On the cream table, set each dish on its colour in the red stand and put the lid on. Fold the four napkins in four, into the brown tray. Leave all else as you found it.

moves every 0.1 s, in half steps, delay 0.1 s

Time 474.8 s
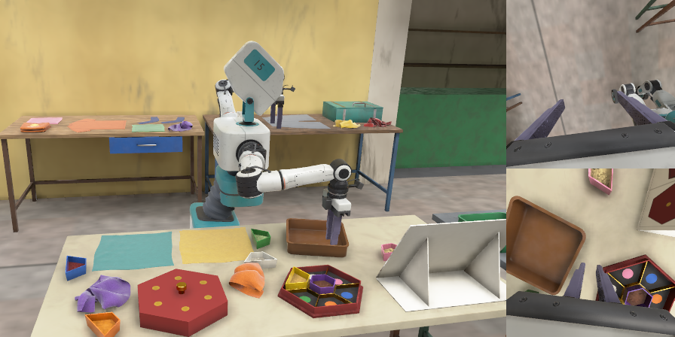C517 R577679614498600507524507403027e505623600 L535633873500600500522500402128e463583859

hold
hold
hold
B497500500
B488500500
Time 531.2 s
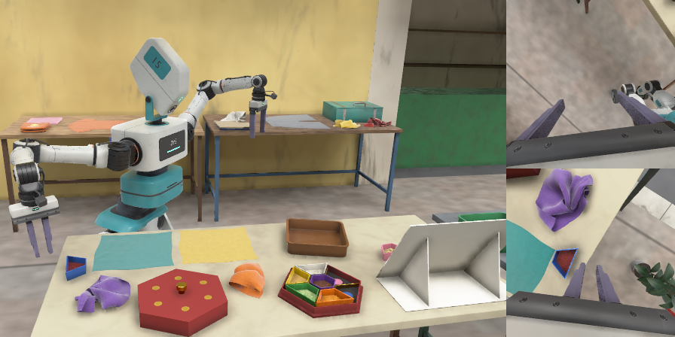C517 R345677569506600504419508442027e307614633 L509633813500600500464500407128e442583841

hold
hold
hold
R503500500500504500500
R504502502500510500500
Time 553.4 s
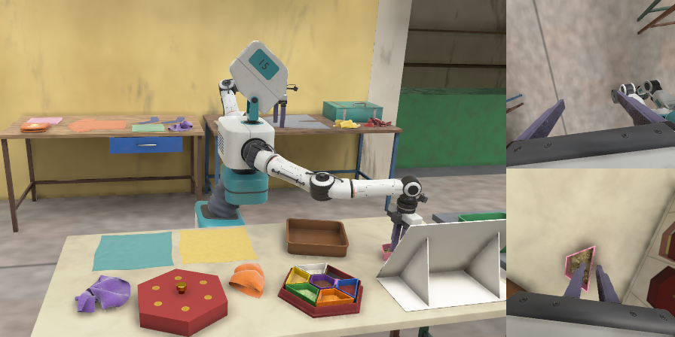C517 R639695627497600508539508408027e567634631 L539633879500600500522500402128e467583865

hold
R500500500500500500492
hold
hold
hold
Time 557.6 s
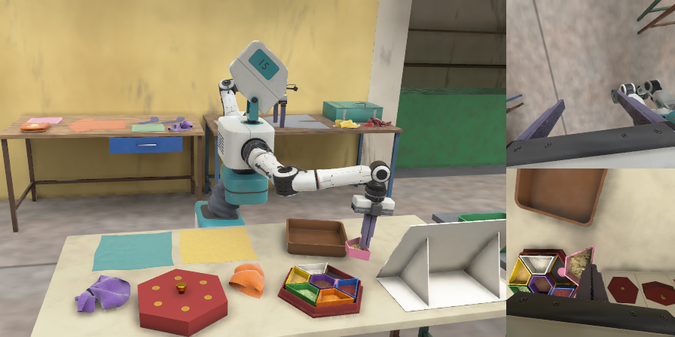C517 R599676598492600498599508515002e530622608 L539633879500600500522500402128e467583865

R466502475500466503500
R466502475499464501500
R464500473500466500500
R464500473500466500500
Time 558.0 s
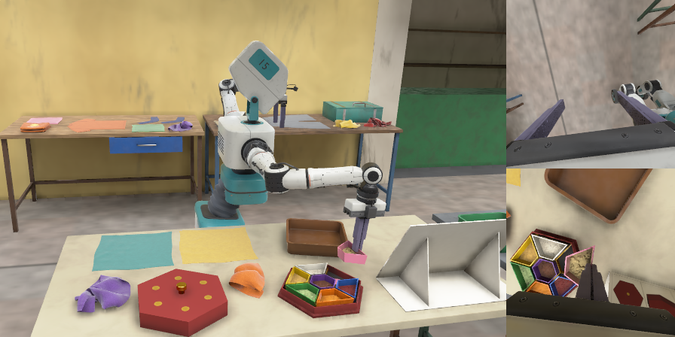C517 R592677593492600496591508540002e522619607 L539633879500600500522500402128e467583865

R464500473500466500500
R467502476500466500500
R472508479500472500500
R478514485499480501500
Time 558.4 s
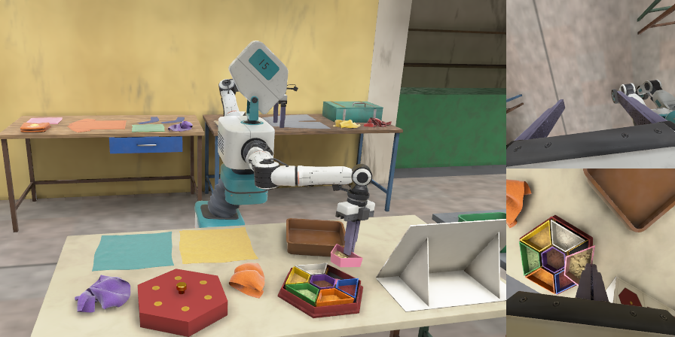C517 R584677587494600495578508562002e514616606 L539633879500600500522500402128e467583865

R488522490500488500500
R495528494
R499524499500498500500
R500514500
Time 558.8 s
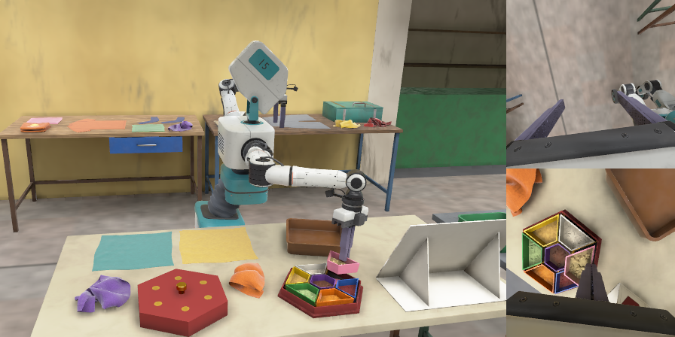C517 R582682585494600494573508568002e512615606 L539633879500600500522500402128e467583865

R500506500
hold
hold
hold
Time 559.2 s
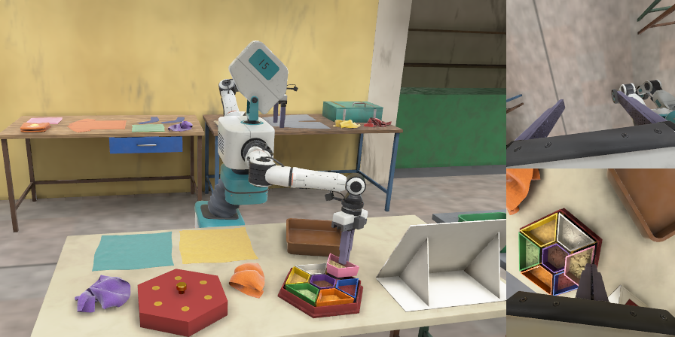C517 R582684585494600494573508568002e512615606 L539633879500600500522500402128e467583865

R501502501
R501506501
R500512500
R500518500501500501500
R500518500
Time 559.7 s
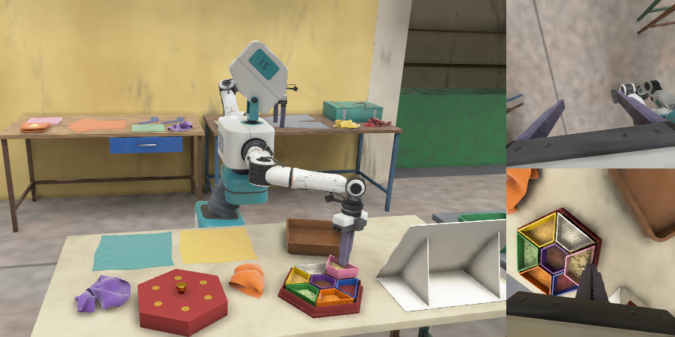C517 R582686585494600494573508568002e513616606 L539633879500600500522500402128e467583865

R500518500
R499518501
R500516503
R500516500
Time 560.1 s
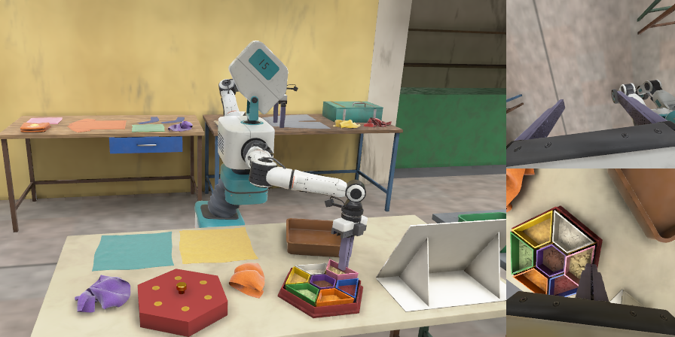C517 R582690585494600494573508568002e513616606 L539633879500600500522500402128e467583865

R500514500
R500510500
R500506500
hold
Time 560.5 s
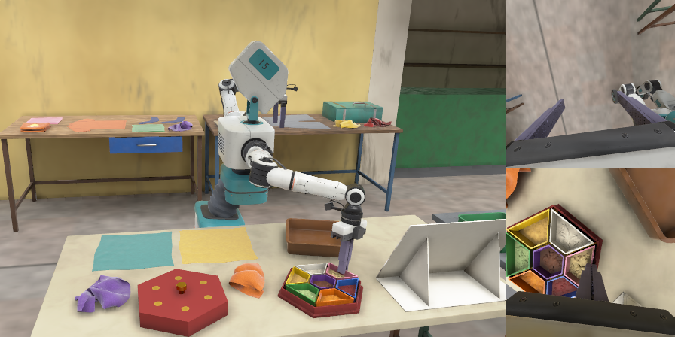C517 R582693585494600495573508568002e514616606 L539633879500600500522500402128e467583865

hold
R500500500
hold
R500500500500502500511
hold
R500500500500500500500
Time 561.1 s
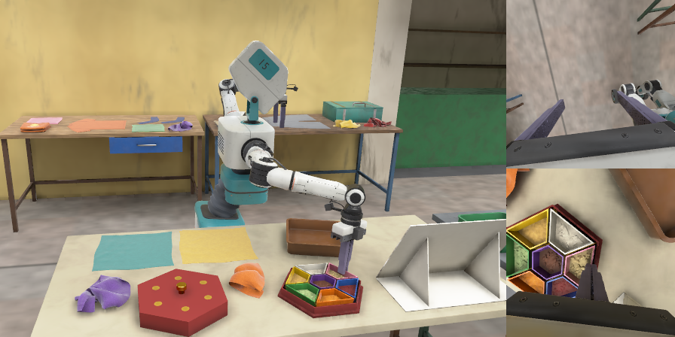C517 R582693585494600495573508568005e514616606 L539633879500600500522500402128e467583865

hold
hold
hold
R500492500
R500482500
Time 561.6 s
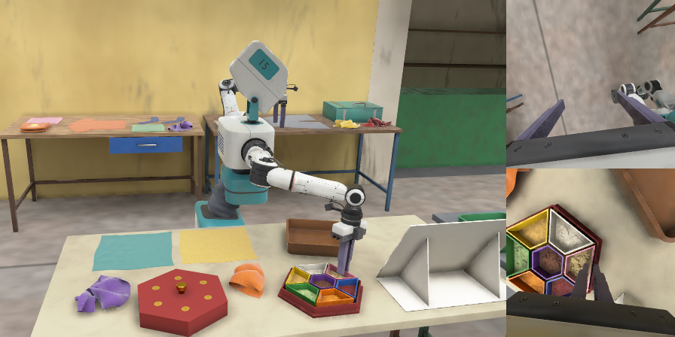C517 R582692585494600495573508568013e514616606 L539633879500600500522500402128e467583865

R500470500e492506500
R500460500
R500452500500498500500
R497450500
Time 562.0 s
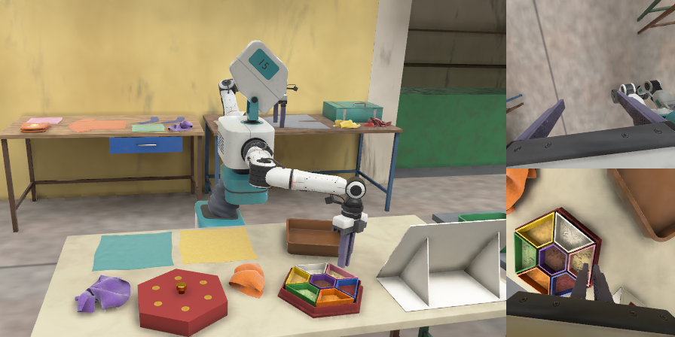C517 R582684585494600494573508568013e513616606 L539633879500600500522500402128e467583865

R489454497500504500500
R478462491500508500505
R455476481500516500500
R436488475500522500508
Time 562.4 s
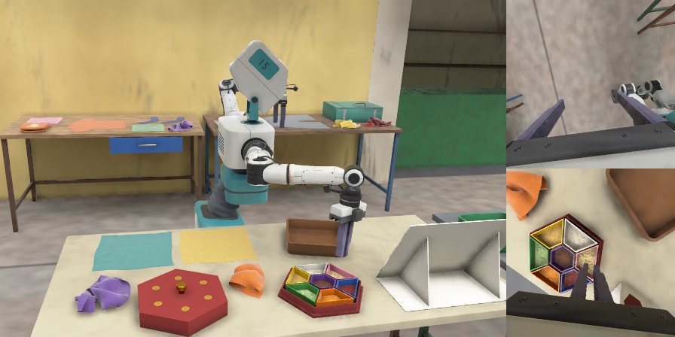C517 R577676583494600495577508563018e508614606 L539633879500600500522500402128e467583865

R423494470501526499500e436488508
R420496470500528497504e433490510
R419498469500528497500e432490514
R418498467501528499504e439490516
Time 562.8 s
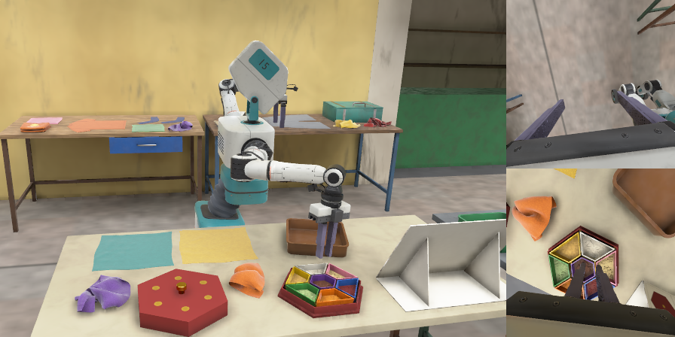C517 R559675577495600496588506546025e493612609 L539633879500600500522500402128e467583865

R418498467501528499500e443492518
R419498469501528499504e448494518
R418498470500528497500e451496518
R419498469499530499503e453500519
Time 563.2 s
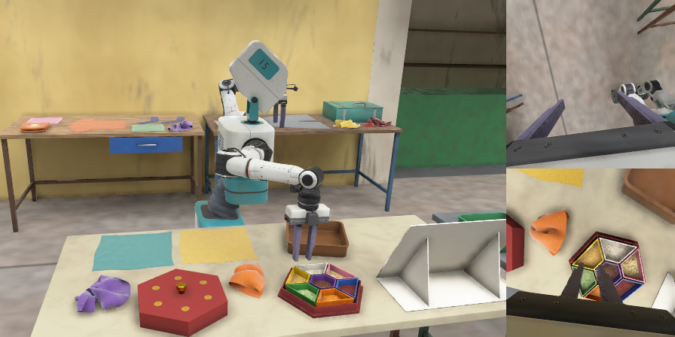C517 R541674570496600498596504526033e481610613 L539633879500600500522500402128e467583865

R418498467500530500500
R418498467501528499504
R419498469500528497500
R419498469499528499504
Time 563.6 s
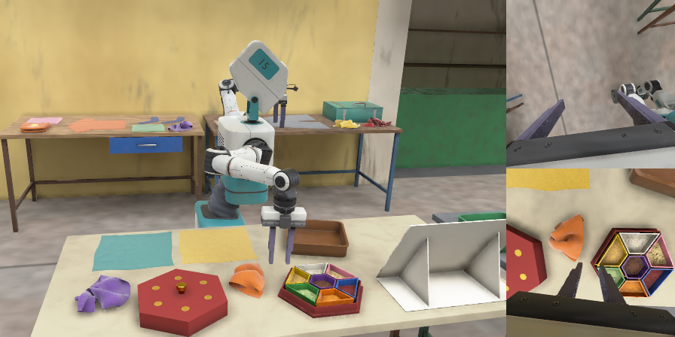C517 R523674562498600499600502504040e472610617 L539633879500600500522500402128e467583865

R419498469500528500500
R421498467501528499503e478506515
R418498467500528497500e483510508
R419498469499528499504
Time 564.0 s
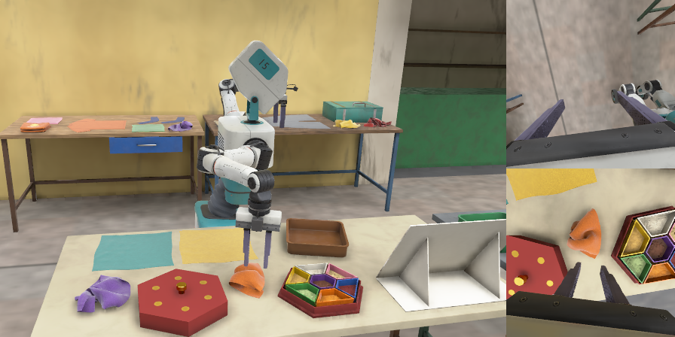C517 R505674555499600500598501483047e468611620 L539633879500600500522500402128e467583865

R423498470500526500500
R430498472500524500500
R448498480500518500500
R467498487500512500500
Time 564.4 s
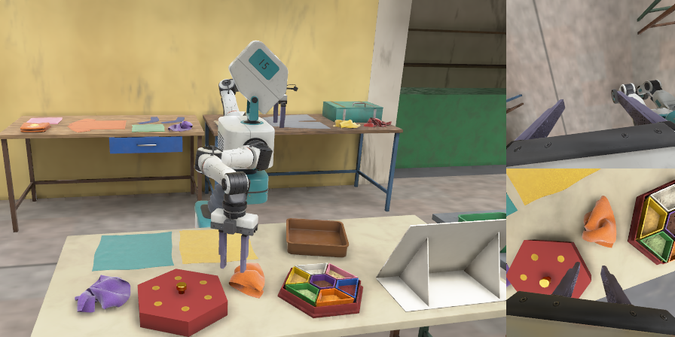C517 R490673550500600500594500465051e467611621 L539633879500600500522500402128e467583865

R485500492
hold
hold
hold
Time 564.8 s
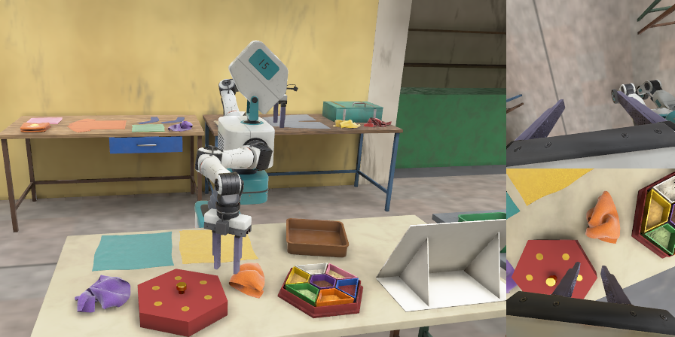C517 R488673549500600500593500463051e467611620 L539633879500600500522500402128e467583865

B498500500
B491500500
B477500500
B461500500
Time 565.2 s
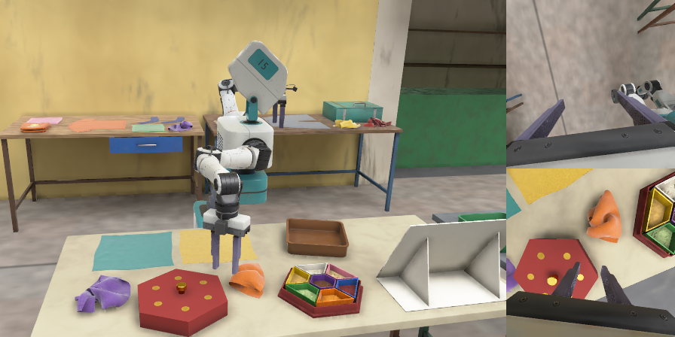C517 R485673548500600500593500463051e463611619 L535633878500600500522500402128e463583864

B451500499
B447500499
B450500500
B459500500
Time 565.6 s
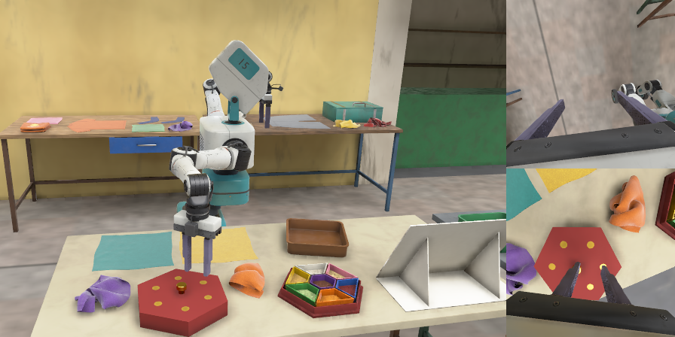C517 R462673543500600500593500463051e441611615 L513633873500600500522500402128e441583859

B473500500
hold
hold
hold
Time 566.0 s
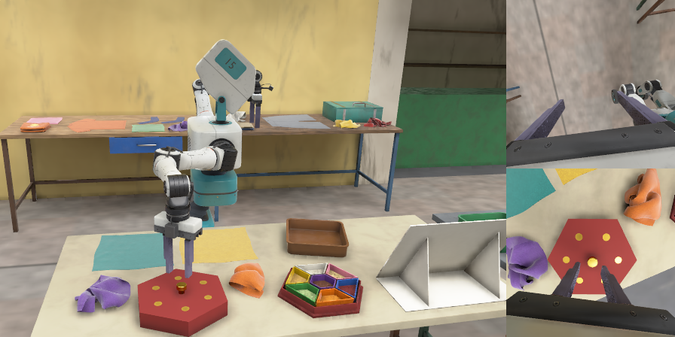C517 R455673541500600500593500463051e434611613 L506633871500600500522500402128e434583857

hold
R497500500
hold
hold
R500504500
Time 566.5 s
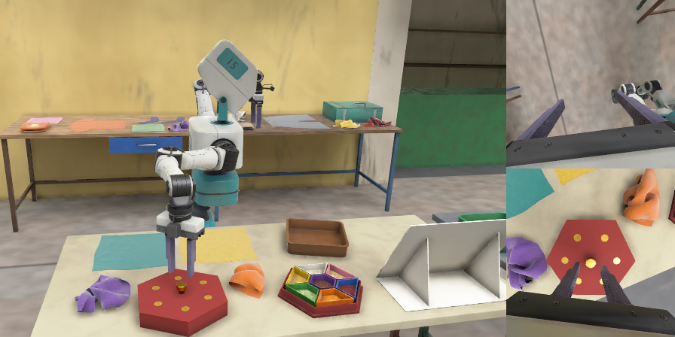C517 R456673541500600500593500463051e434611613 L507633871500600500522500402128e435583857

R500508500
R500514500
R500518500
R500520500
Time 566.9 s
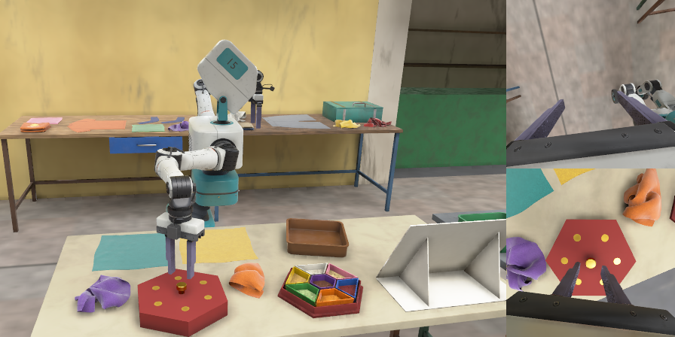C517 R456675541500600500593500463051e434612613 L506633871500600500522500402128e435583857

R501520501
R500514500
R500508500
R500504500
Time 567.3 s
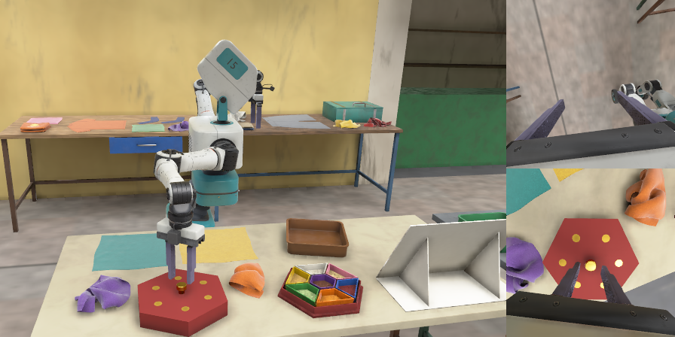C517 R456679541500600500593500463051e433614613 L506633871500600500522500402128e435583857

hold
hold
R500506500
R500510500
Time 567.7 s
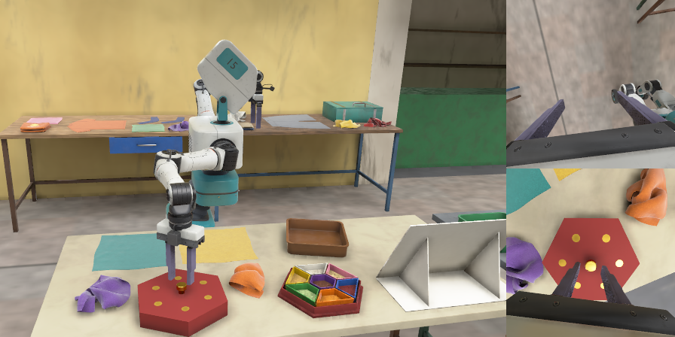C517 R456680541500600500593500463051e433614613 L506633871500600500522500402128e435583857

R500518500
R500526500
R500530500500502500500
R501528501
